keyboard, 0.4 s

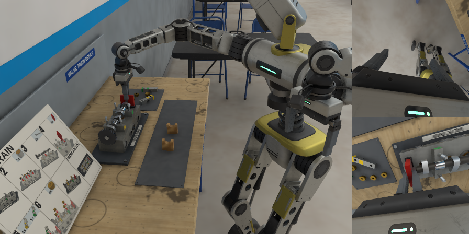R -241 623 1268, 0 100 0, -13 0 -99, 11. L 309 453 653, 0 100 0, -46 0 89, 110. Base. Camera 745, -2 50 86, 100 4 0

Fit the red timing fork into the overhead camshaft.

R> z18
